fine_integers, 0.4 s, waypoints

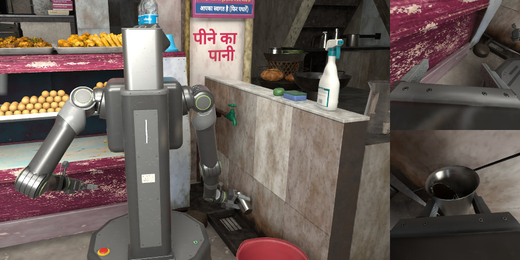R 324 -530 202, -3 -94 -34, -35 -31 88, 63. L 294 289 391, 68 -61 -42, -65 -76 4, 110. Camera -1312 28 1107, 95 -16 -27, -17 -99 0
32415,-52958,20173,18918,-3631,2122,6277,29383,28850,39136,22117,-7821,13955,11000

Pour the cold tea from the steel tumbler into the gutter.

32457,-52940,20246,19134,-1820,873,5357,29387,28854,39123,22121,-7837,13966,11000
